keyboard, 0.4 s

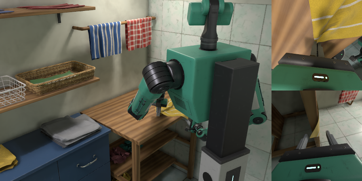R 380 909 1706, -31 -17 93, 7 -99 -16, 65. L 157 867 1664, -3 100 1, 97 3 -26, 2. Base. Camera 894, 0 38 92, 100 0 0

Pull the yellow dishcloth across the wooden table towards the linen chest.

R> r12 x3 L> x1
